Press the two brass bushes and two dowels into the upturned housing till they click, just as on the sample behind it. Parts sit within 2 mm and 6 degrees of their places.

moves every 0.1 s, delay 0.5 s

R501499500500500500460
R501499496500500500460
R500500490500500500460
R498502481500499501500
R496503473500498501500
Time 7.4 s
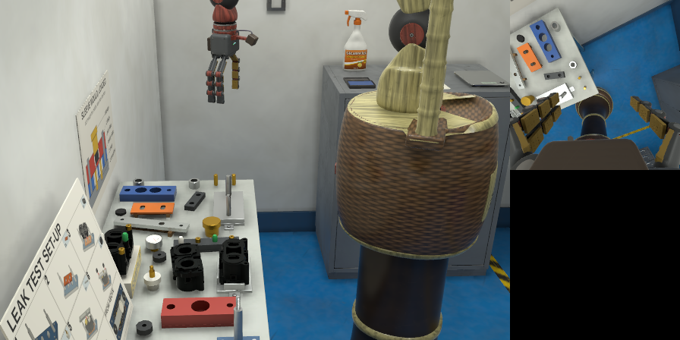C523 R483619660500600500535500594132e548473632

R495505463500497501460
R494506454500495501460
R494507449500494501460
R493507448499493501460
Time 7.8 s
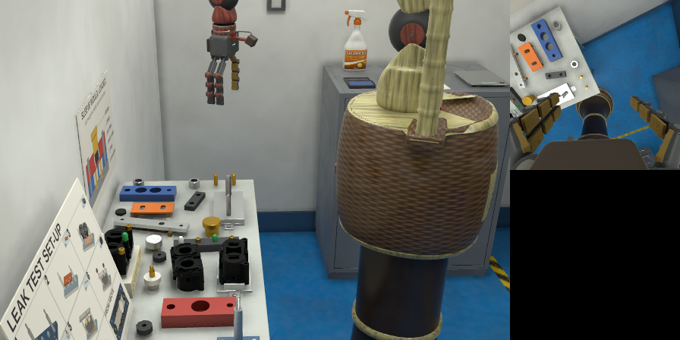C523 R483619657500600500535500594132e548473631

R493508449499493502460
R493508450499493502460
R493507450499492502460
R493507449499492502460
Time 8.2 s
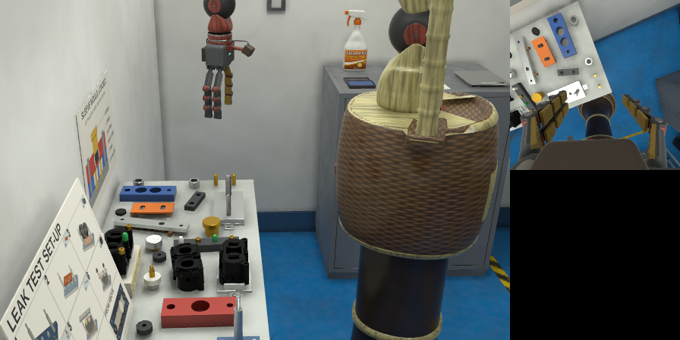C523 R479622640499600501529499596104e546473624

R493508448499492502460
R493509448499492502500
R493510449499492502500
R493512450499493501500
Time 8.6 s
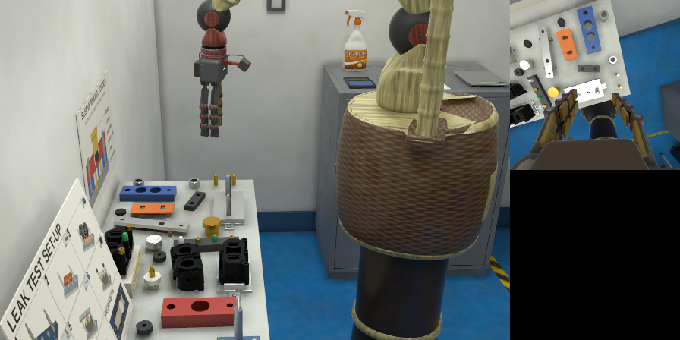C523 R476626618497600501519499598067e542475614

R492515451499494501500
R491517452499494502500
R492521454499495502500
R492525456
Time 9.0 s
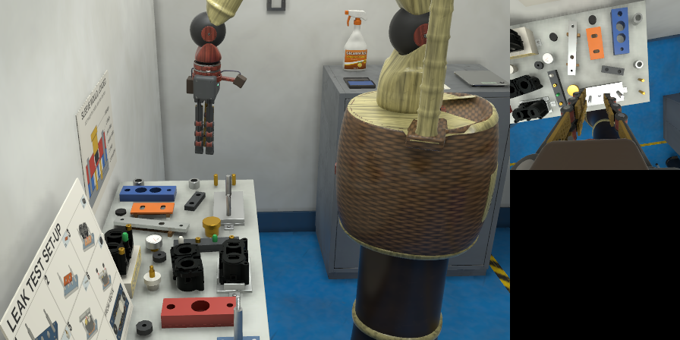C523 R472630599495600501509499600035e539478604

R491529462
R491532470498499500500
R493531480
R495527489499500501500
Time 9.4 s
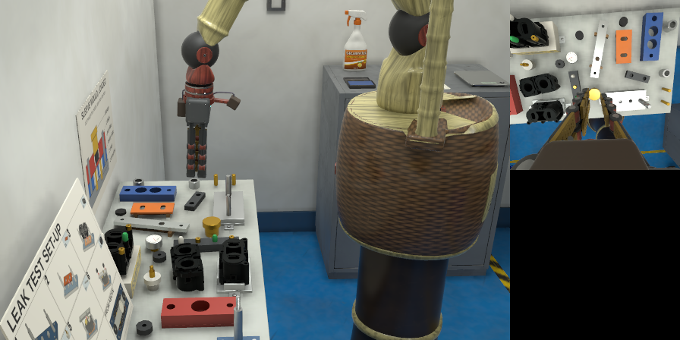C523 R467638575493600501498499600023e533484593

R497520496
R499512499
R500505501
hold
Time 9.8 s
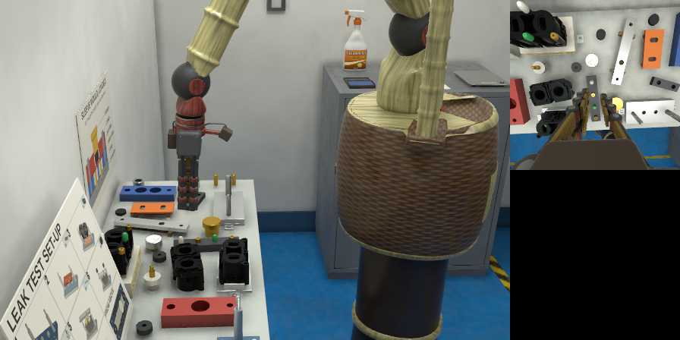C523 R463651560494600500497499600023e525495582

hold
hold
hold
hold
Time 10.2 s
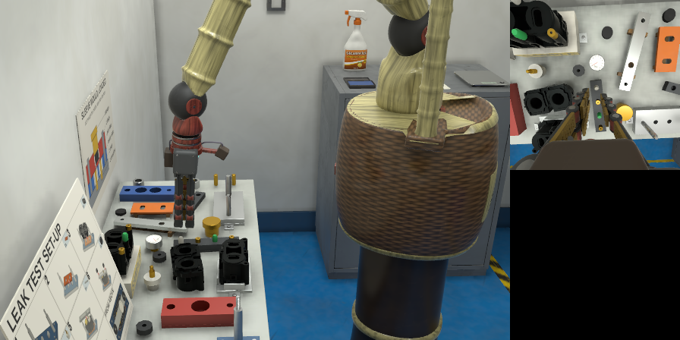C523 R461659558493600500497500600023e520502579

R502497501
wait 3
R499502501
R496506502
R495513503
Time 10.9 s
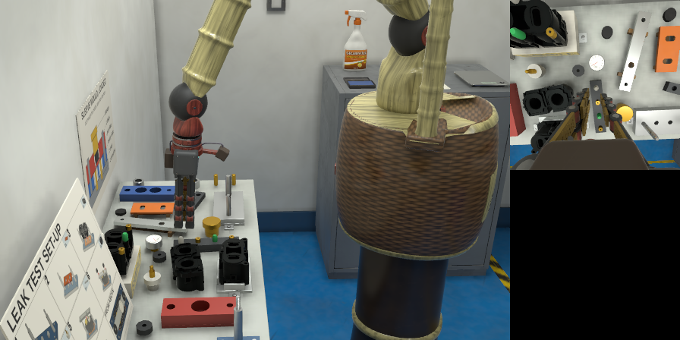C523 R461659558493600500497500600023e520502579

R494517503
R497516503
R499510501
R501507501
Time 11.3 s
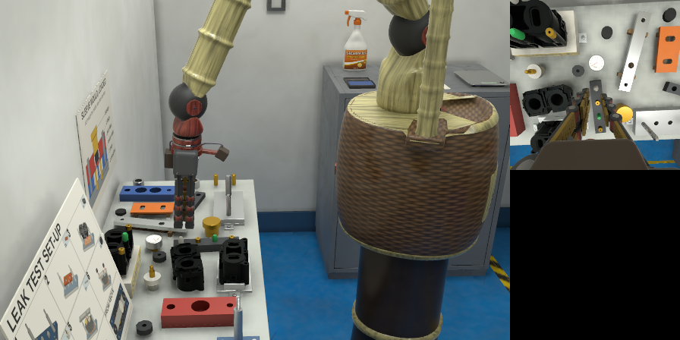C523 R461660558493600500497500600023e519503579

R502508501
R502507501
R501505500
hold
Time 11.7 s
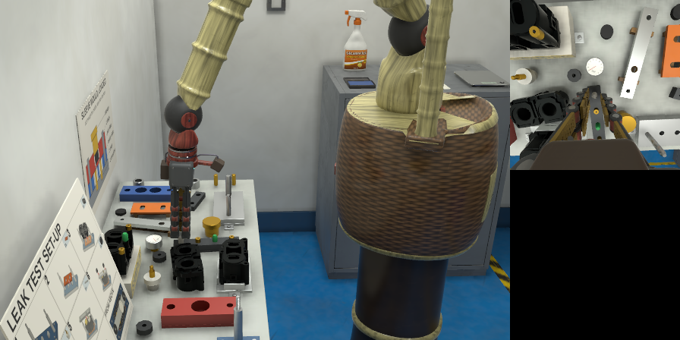C523 R458667559493600500497500600023e515509579

hold
R501497501499499500477
R502498501
R501498501500500500500
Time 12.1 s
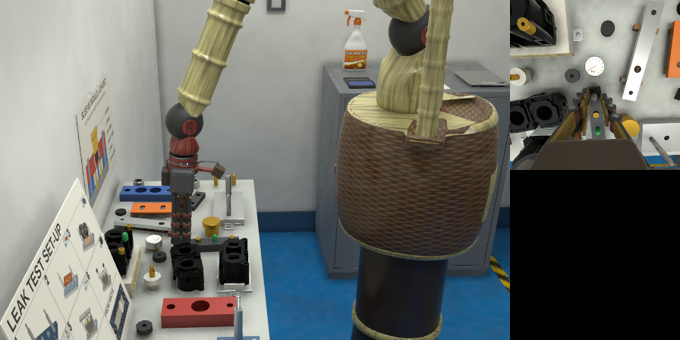C523 R459671559493600500497500600023e514512578

hold
R501498500
hold
hold
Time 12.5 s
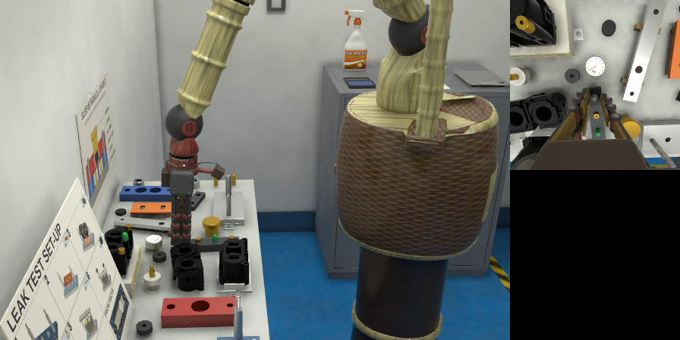C523 R459671559493600499496500600023e514512578

hold
hold
hold
R501494501
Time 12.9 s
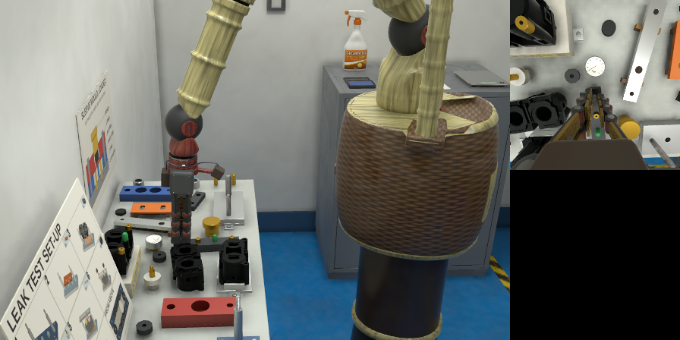C523 R459671559493600500496500600010e514512578

R501489501
R501481501
R502474500
R504465498
R507461494
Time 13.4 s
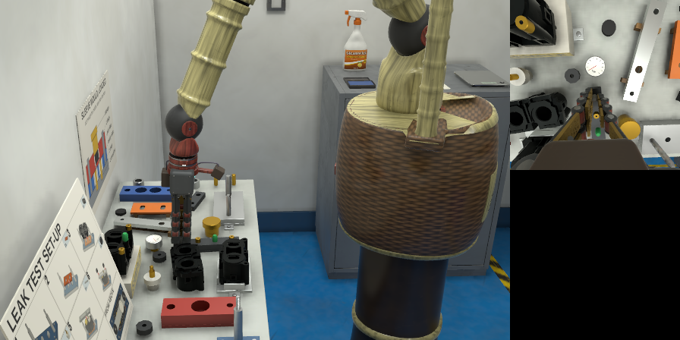C523 R459671559493600500496500600010e514512578

R517464482
R527471470
R533482463501500500500
R535491461
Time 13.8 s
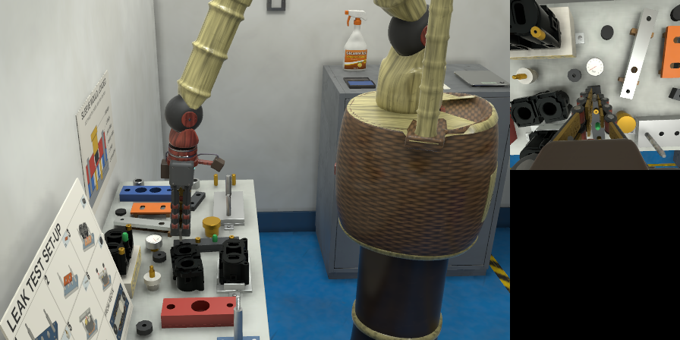C523 R459665559493600499496500600010e516507579

R533497464
R530499469
R524499475
R519499480
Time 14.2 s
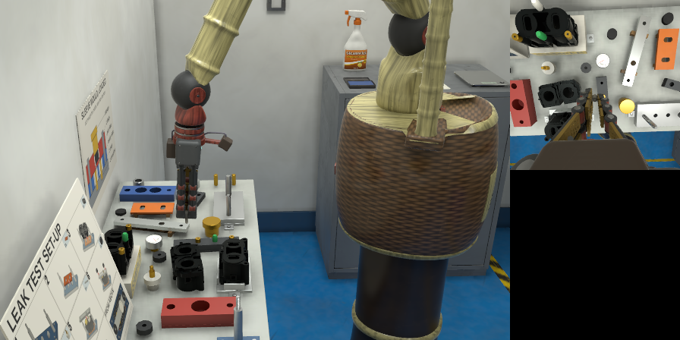C523 R465651552493600500496500600010e526496577

R513500487
R508501493
R504500497
hold
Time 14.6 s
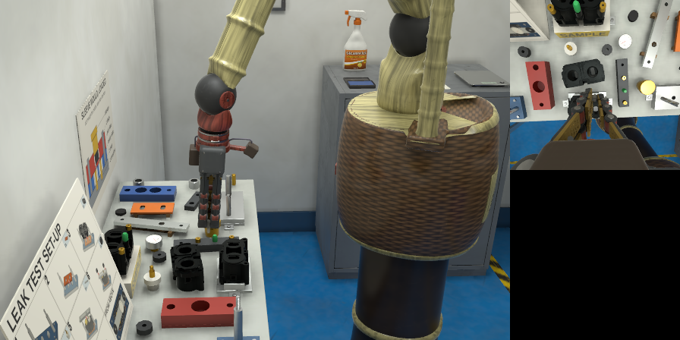C523 R477649538492600501497499600010e533494568

hold
hold
R502502504
R502507507
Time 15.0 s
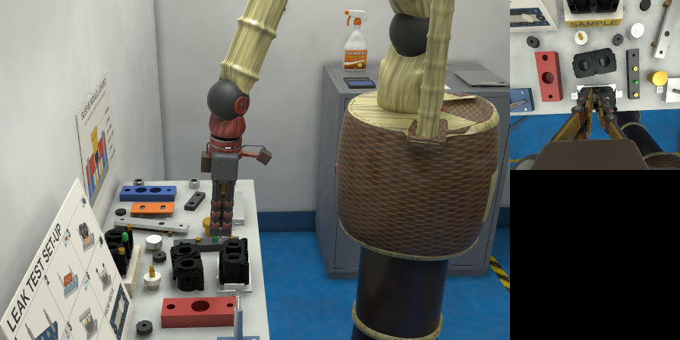C523 R484649530493600500497499600010e536494564

R502509506
R502508504499500500500
R502507502
R502506501
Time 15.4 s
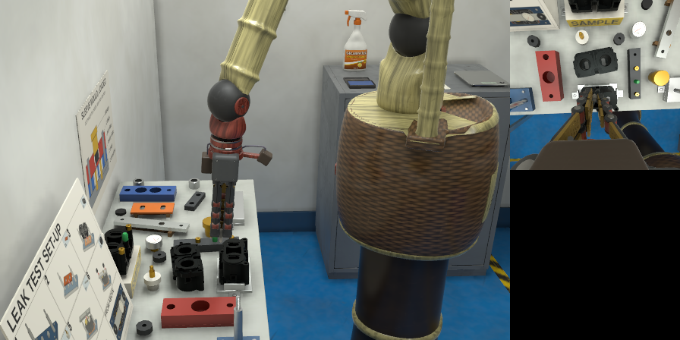C523 R484650529493600500497500600010e536494564

R501505500
R501505500
R501505501
R502503501
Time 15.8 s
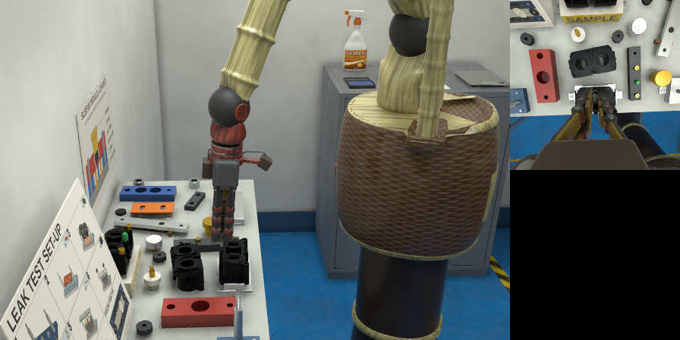C523 R484654531493600500497500600010e534496564

R502501501
hold
hold
R501504501
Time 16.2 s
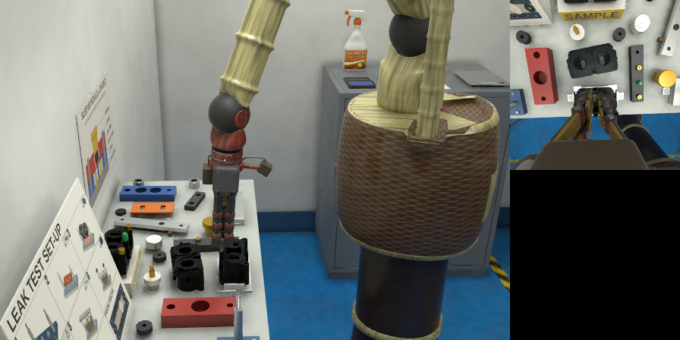C523 R484657531493600500497500600010e533498563

R501507501
R502508501
R502509501
R502511501
R502511501
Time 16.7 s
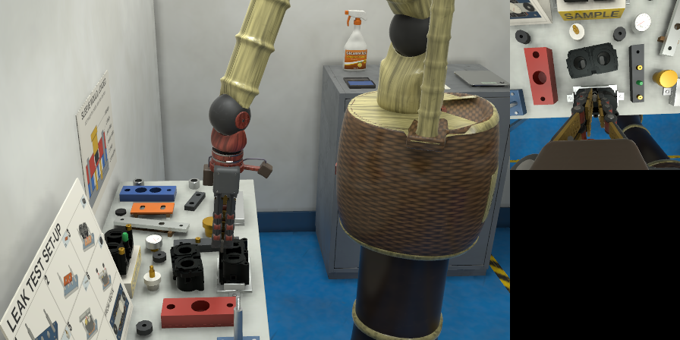C523 R484658531493600499497500600010e533499563

R502509501
hold
hold
R502504501
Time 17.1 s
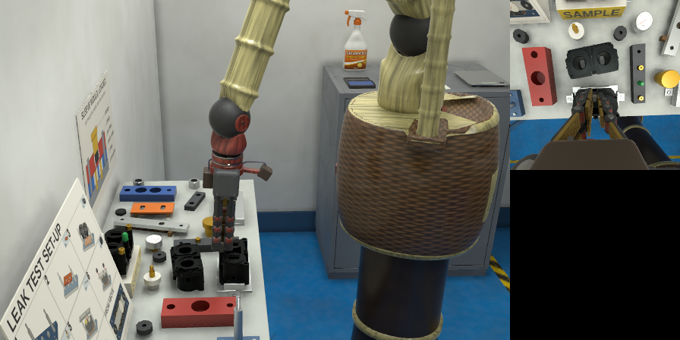C523 R484659531493600499497500600010e532500562

R503500501
R503497501
R502496501
hold
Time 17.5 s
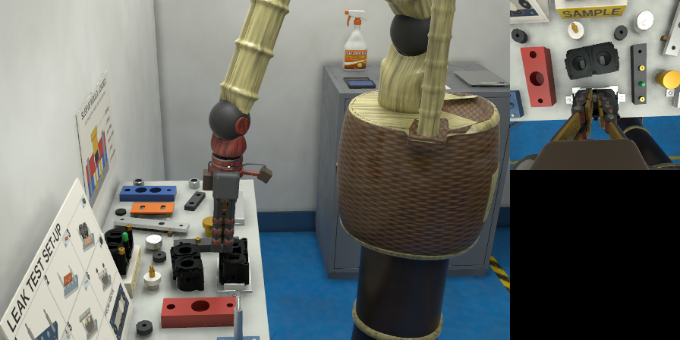C523 R484660531493600499497500600010e531501562

R502495501
R502496501
hold
R501497501500500499512
